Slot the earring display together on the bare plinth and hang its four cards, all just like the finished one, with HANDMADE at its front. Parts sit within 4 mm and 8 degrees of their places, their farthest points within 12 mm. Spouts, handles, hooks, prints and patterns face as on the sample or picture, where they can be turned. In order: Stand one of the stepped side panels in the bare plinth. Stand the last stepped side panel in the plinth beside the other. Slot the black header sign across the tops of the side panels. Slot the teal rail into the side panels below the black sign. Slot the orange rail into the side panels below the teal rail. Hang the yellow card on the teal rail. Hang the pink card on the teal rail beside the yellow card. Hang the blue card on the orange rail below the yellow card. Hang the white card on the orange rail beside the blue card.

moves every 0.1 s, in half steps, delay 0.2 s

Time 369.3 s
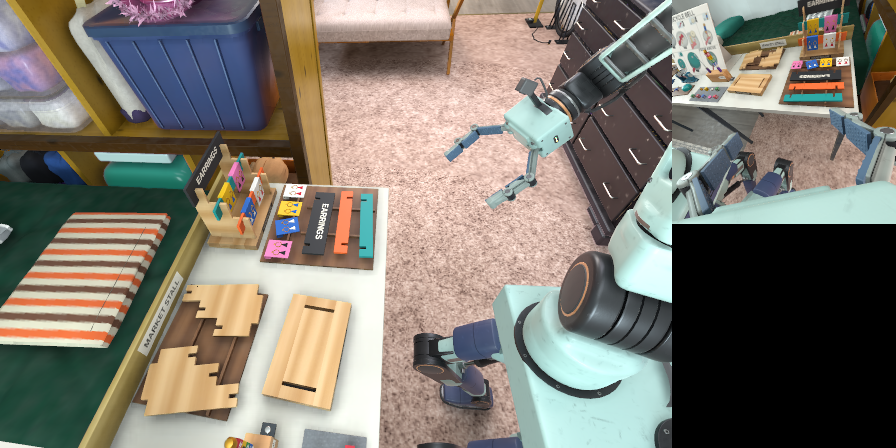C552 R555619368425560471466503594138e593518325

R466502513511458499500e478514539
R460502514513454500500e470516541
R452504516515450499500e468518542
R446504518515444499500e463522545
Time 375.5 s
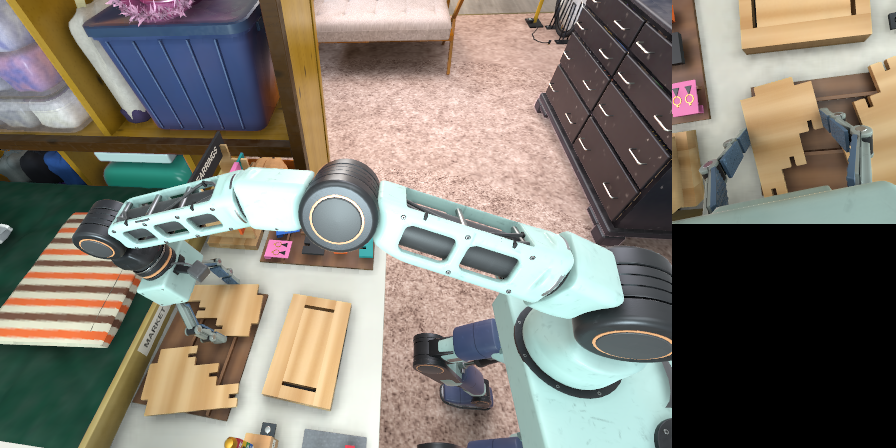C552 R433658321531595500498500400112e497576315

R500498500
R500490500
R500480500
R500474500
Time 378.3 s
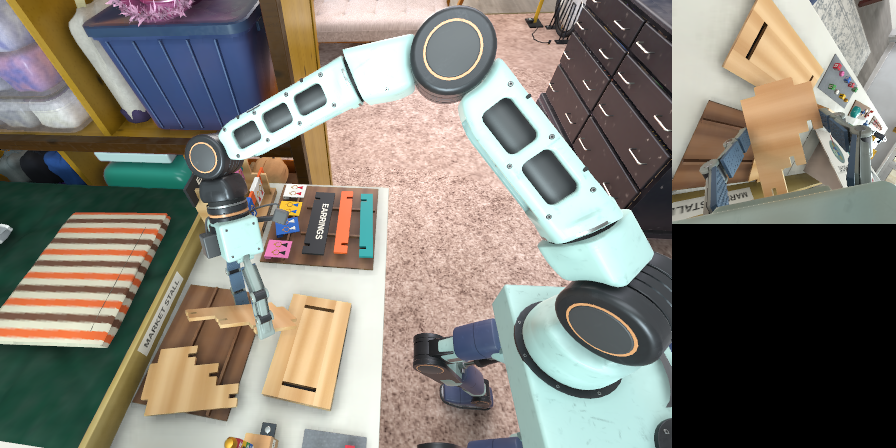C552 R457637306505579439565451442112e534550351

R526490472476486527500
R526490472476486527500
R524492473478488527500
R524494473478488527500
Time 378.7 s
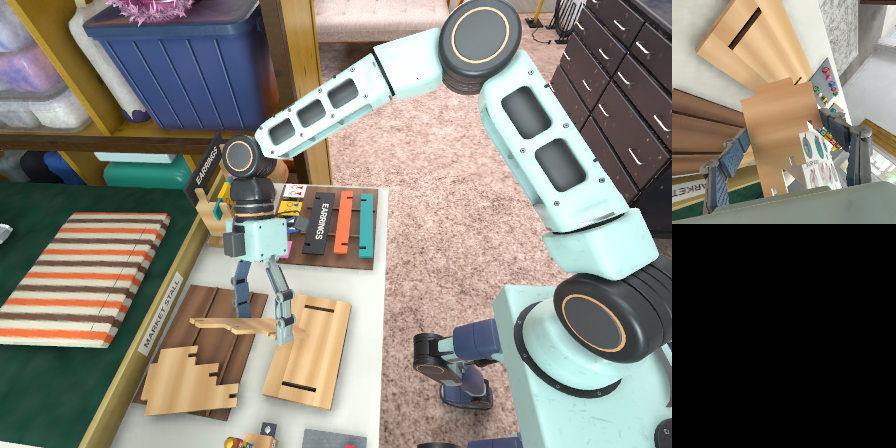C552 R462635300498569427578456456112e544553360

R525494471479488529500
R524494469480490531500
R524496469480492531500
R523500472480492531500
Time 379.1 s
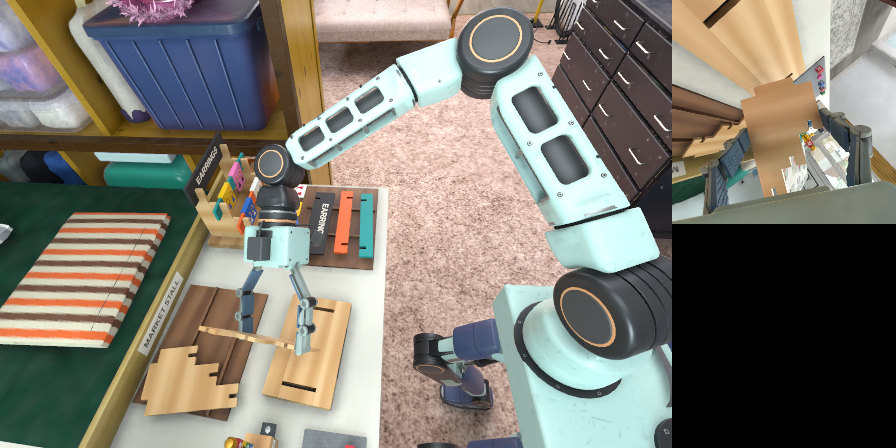C552 R467634294491556417590469469112e553561369

R521504471481492533500
R519508472483494532500
R516516475484496529500
R511520483486498525500
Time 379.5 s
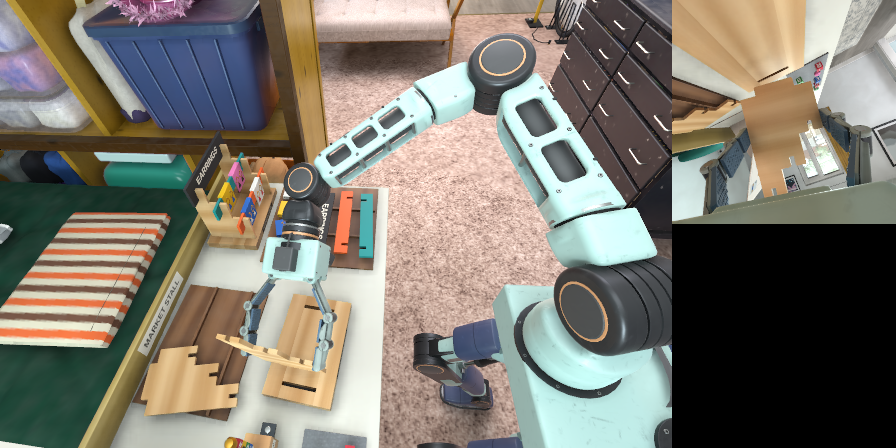C552 R472635287483539409597491478112e561574377

R508520489491498516500
R506516494496498509500
R501510497
hold
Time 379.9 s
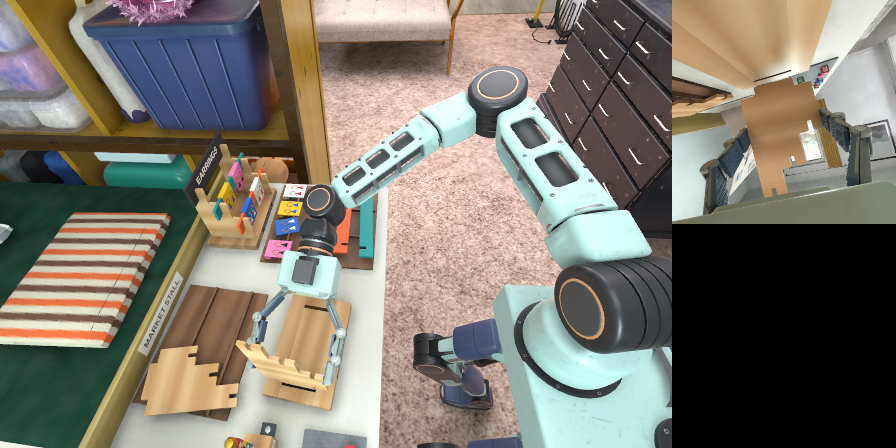C552 R474638285480531407598500479112e565587381

hold
hold
hold
R502500499
R502502499501500497500
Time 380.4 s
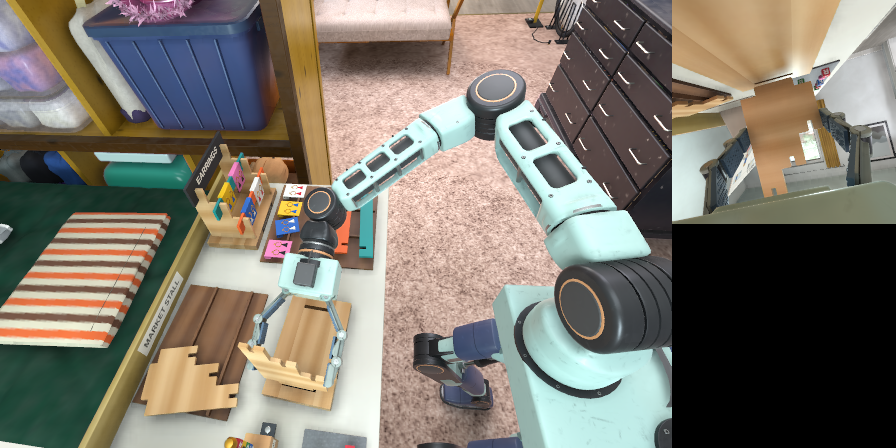C552 R474639285480531407598501479112e564587380

R502506499
R502506499
R500506500
R500506500
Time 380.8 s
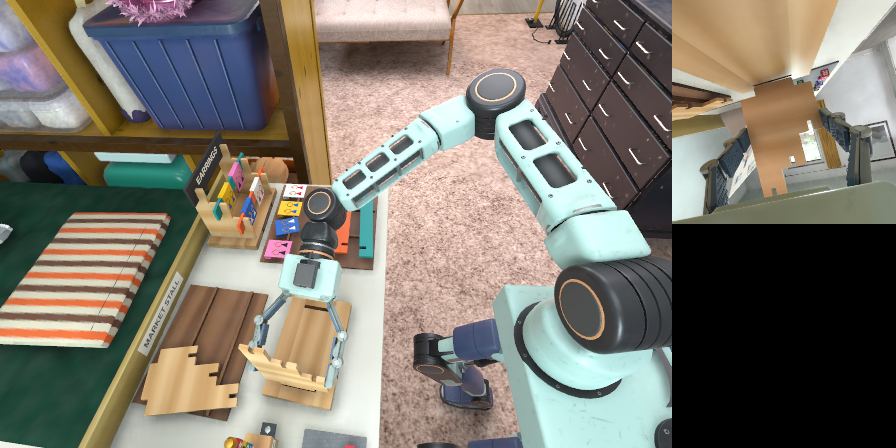C552 R474640284481532407598500480112e564587380

R500508500
R500510500
R500510500
R500510500
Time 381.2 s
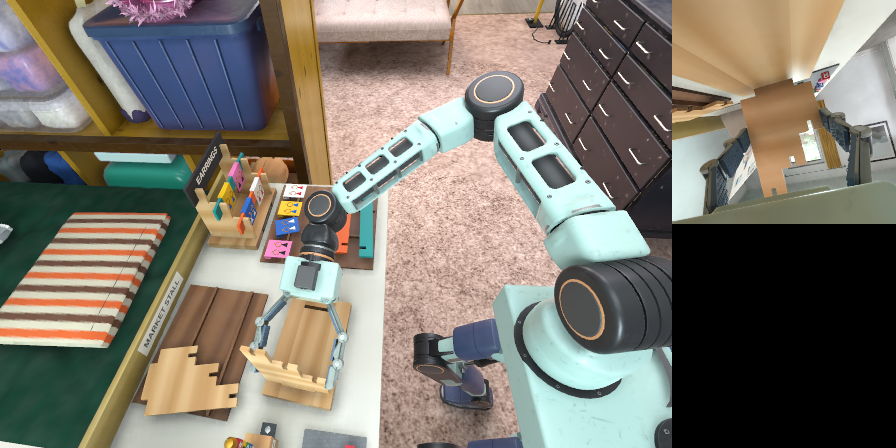C552 R474642284481532407598500479112e564588381

R500510500
R500512500
R500514500
R500514500
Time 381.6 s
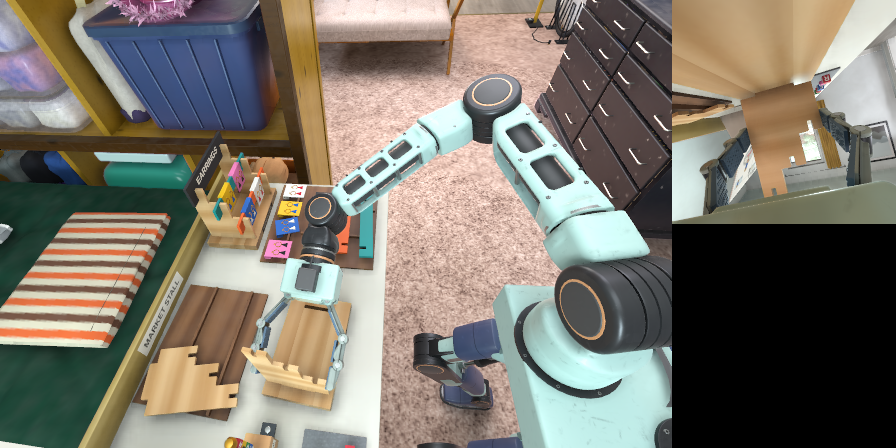C552 R474643284481531407598500479112e563589381

hold
R500510500
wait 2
R500508500
R500506500
R500502500
R500500500502500499514
hold
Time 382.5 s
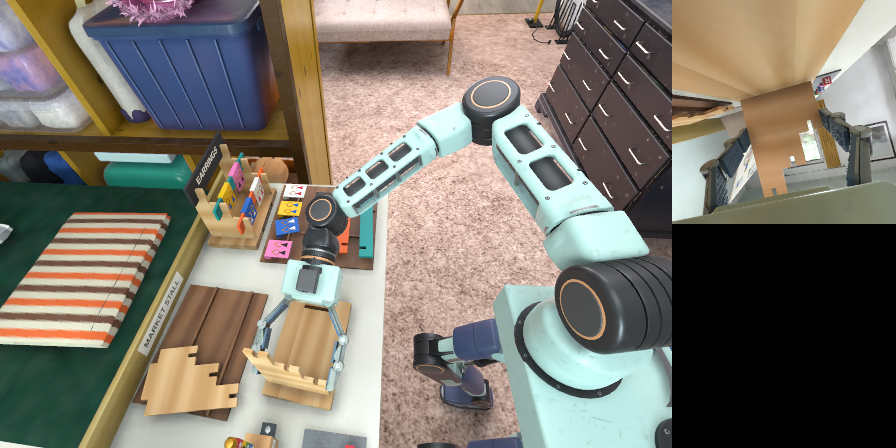C552 R474644284480531407598500479112e564590381

hold
hold
R501498502
R501496506
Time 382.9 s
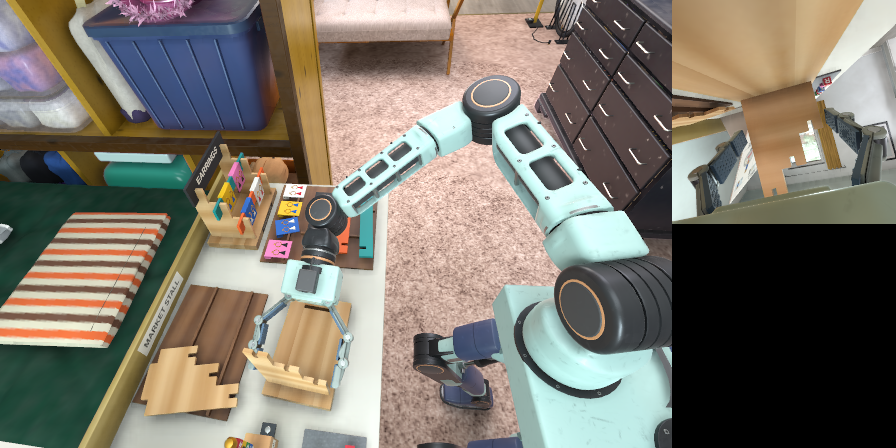C552 R474644284481532407598500479126e563589381

R502492512
R503488519
R505486522
R506486524
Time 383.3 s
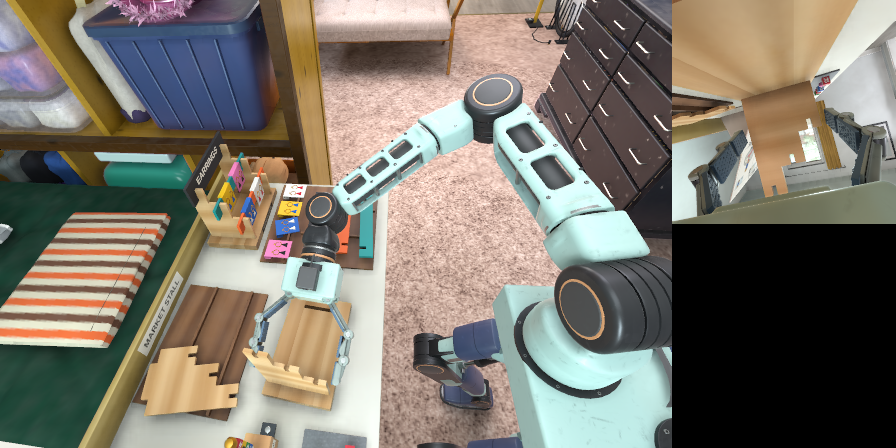C552 R474643286481532407598500479126e565588381

R504488525
R504490520
R503492514
R502494508
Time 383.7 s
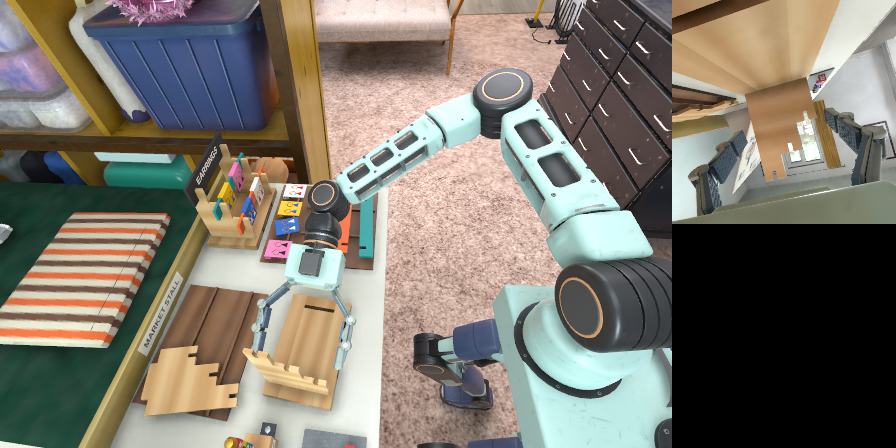C552 R475640292480532407598500479126e568586381

hold
hold
hold
R500498516503504494496
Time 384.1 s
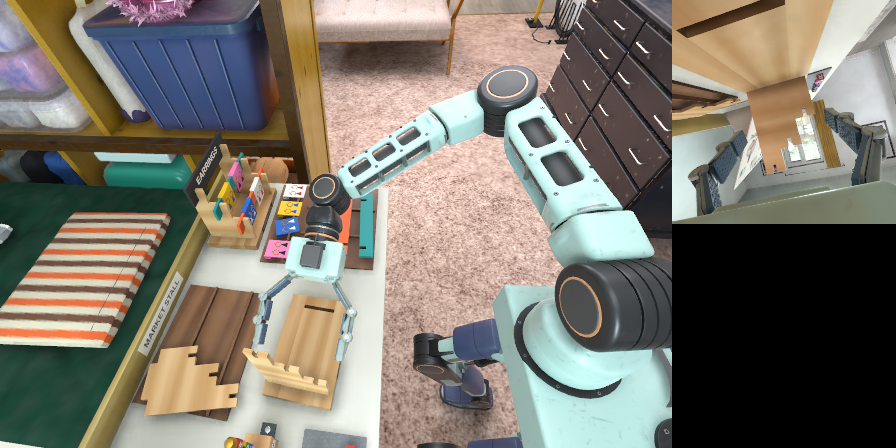C552 R476639293481532407598500479126e569586381

R498496535510510488500
R495494550516514483500
R487494557518516479500
R472496558519518476500
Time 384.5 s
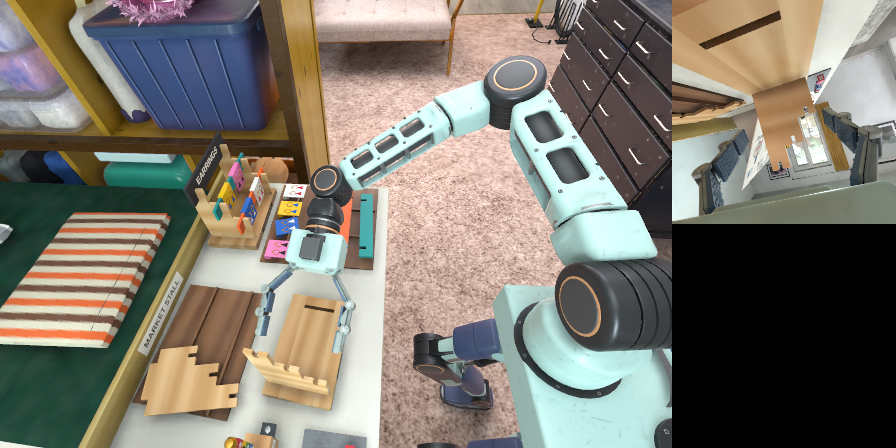C552 R475638301477542412595492471122e571578380

R459498551519520476500
R448500539520520478500
R439502530520522478500
R435504519519522481500
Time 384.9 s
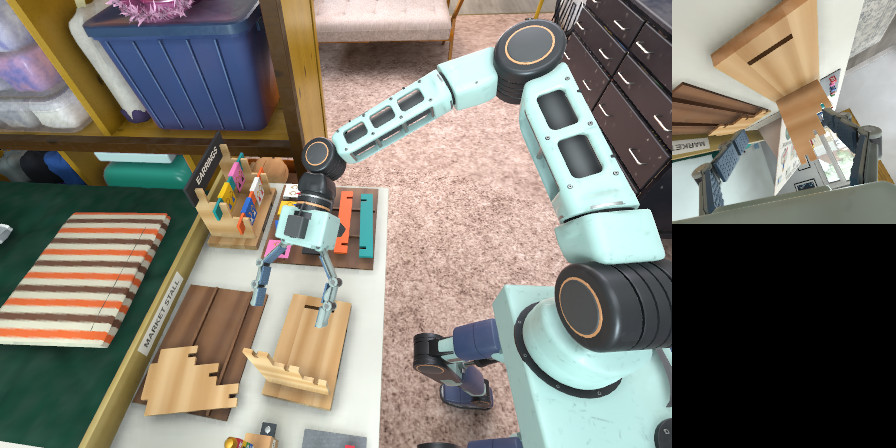C552 R467637311474556421589482458122e566563373

R433506511519524481500
R431508503519526481500
R432508496520526482500
R431510489520526482500
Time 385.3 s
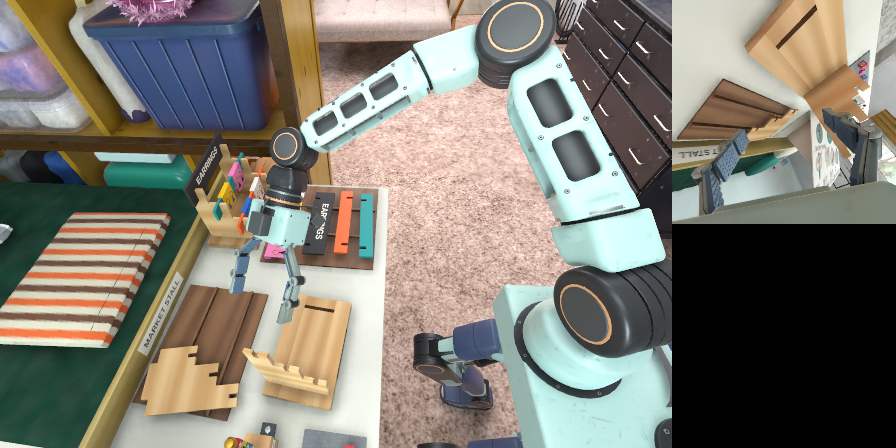C552 R451639313471572437574476438122e553553363

R434510483519528485500
R436510478519528485500
R438510474520530487500
R438512469518530488500
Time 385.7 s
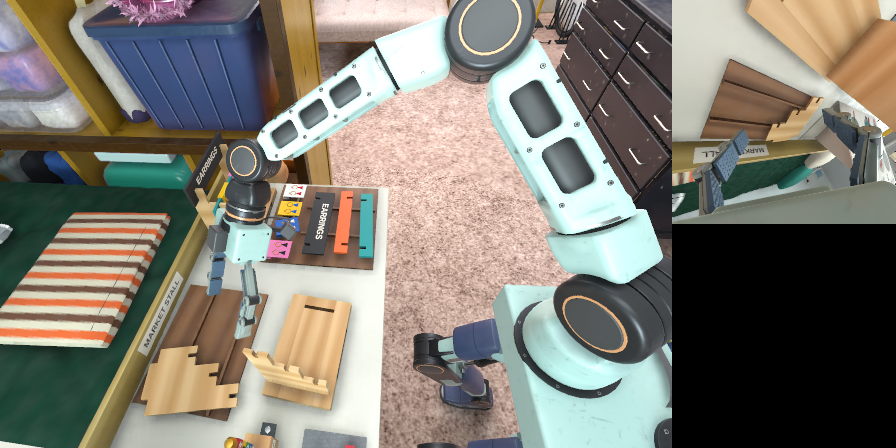C552 R438641310470582452559477423122e538545349

R443512465519530490500
R447514460519530490500
R453514455520530491500
R458516452519530492500
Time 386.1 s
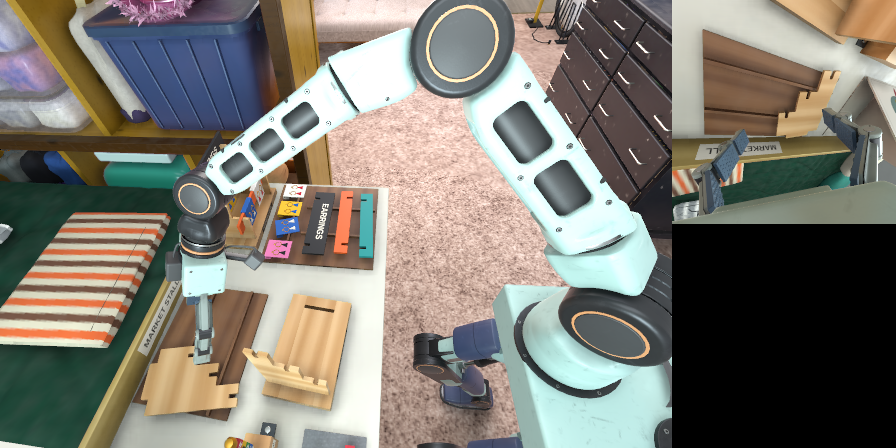C552 R425644302469590471538484409122e525541330

R463514447520530494500
R471516450518530495500
R480516454514524497500
R488516470511516499500
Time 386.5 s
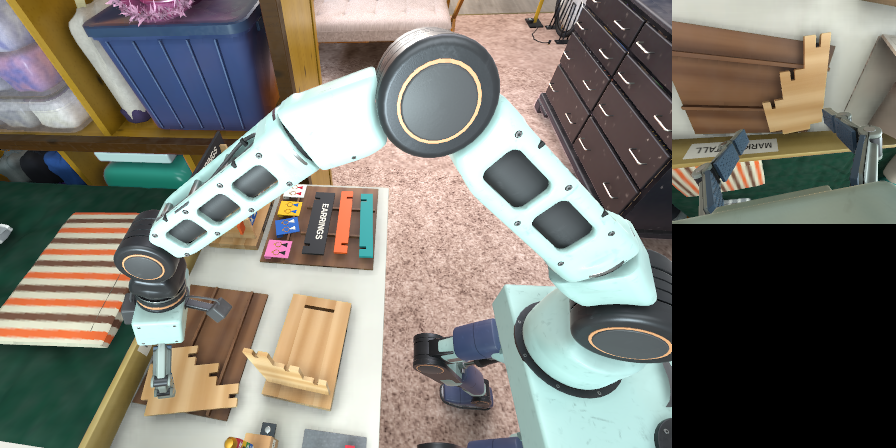C552 R417647292469595490517495401122e516541309

R496514484504508500500
R499510494503504501500
hold
hold
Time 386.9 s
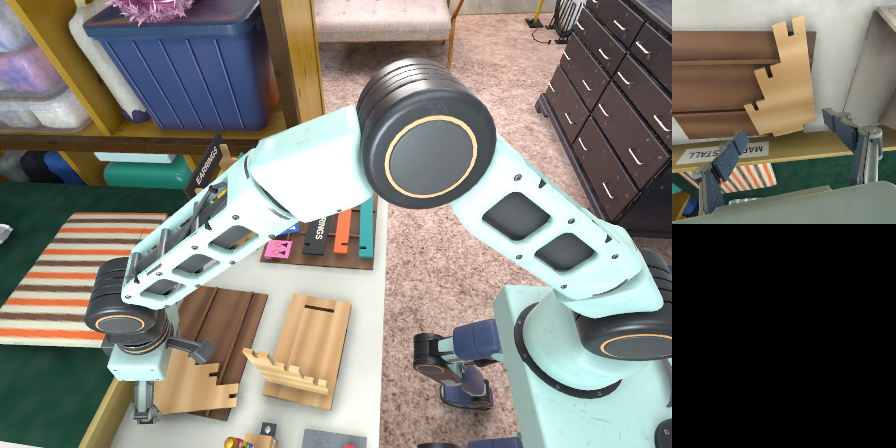C552 R415650287469595498508500400122e513542301

hold
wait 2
R500510500
R500520500497500499500
R500526500
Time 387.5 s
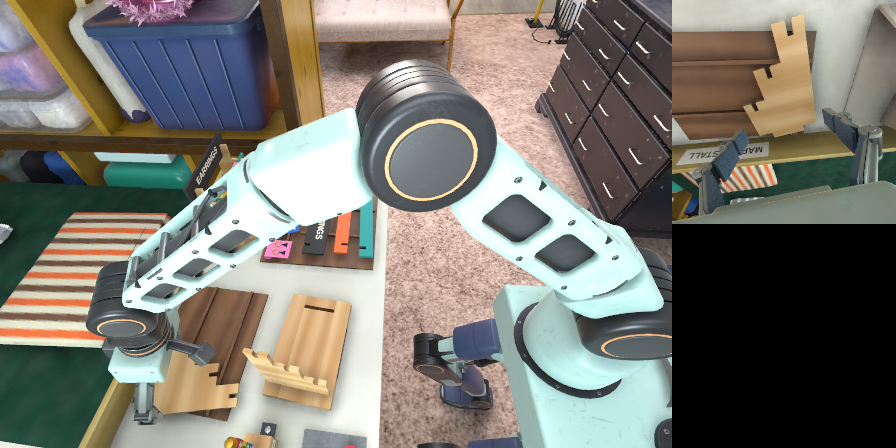C552 R415651287469595498508500400122e513542301

R500524500
R500520500500498500500
R500516500
R501512502
